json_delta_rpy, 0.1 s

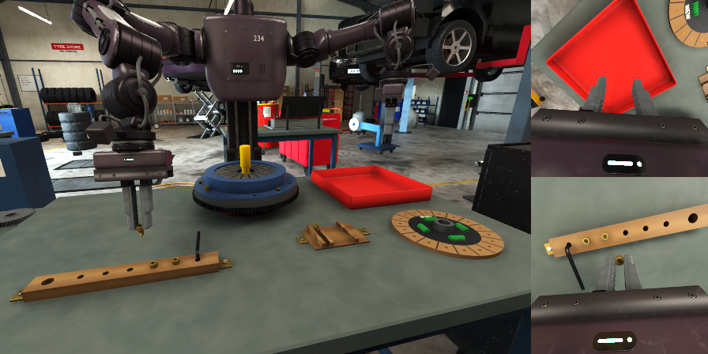R 637 -285 935, 22 -2 -98, -12 -99 0, 12. L 433 346 1045, 0 0 -100, 77 -64 0, 37. Base. Camera 1073 -163 1135, -93 21 -29, 23 97 -1

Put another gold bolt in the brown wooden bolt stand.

{"right": {"position": {"x": 7.9, "y": -4.2, "z": -10.4}, "rotation": {"roll": -0.1, "pitch": 0.0, "yaw": -0.1}, "grip": 0.00}}
